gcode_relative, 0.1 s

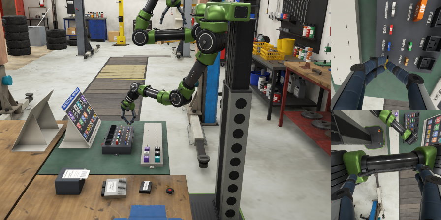R 258 -224 1500, 0 0 -100, 100 0 0, 126, tips 0 -75 146, 12 74 147, -12 74 147. L 533 -134 868, -5 0 -100, 100 0 -5, 0, tips 0 9 145, 12 -7 147, -12 -9 146. Base. Camera 358 1816 1647, -3 -94 -33, -100 2 2

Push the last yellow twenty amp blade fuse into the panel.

T2 G91 G1 X0.5 Y0.4 Z-0.5
